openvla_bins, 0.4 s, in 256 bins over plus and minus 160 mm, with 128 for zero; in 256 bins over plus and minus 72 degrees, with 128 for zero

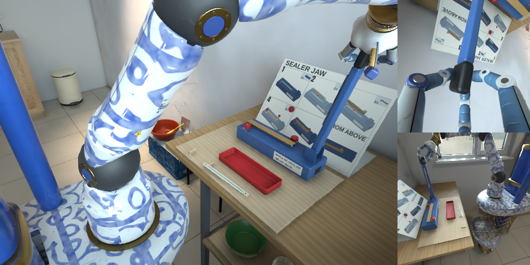R 384 -183 622, 33 15 93, -69 -63 35, 25, tips 0 -24 146, 15 11 144, -15 12 144. Base. Camera 1355, -1 -84 -54

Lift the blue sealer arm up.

128 128 128 128 128 128 136 128 99 134 155 144 135 101 144 135 128 128 128
